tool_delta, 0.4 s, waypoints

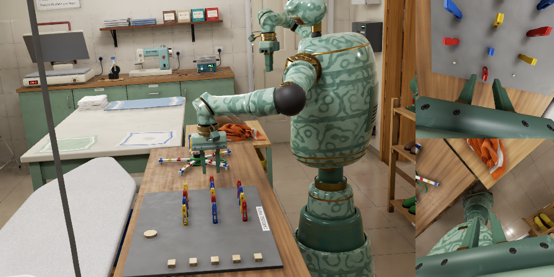R 251 270 2053, 0 100 0, 44 0 90, 21. L -23 505 1450, 0 100 0, -100 0 -2, 33. Base. Camera 598, -2 27 96, 100 7 0

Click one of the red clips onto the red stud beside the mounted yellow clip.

R500500500 L500501545500501499500 B500500500
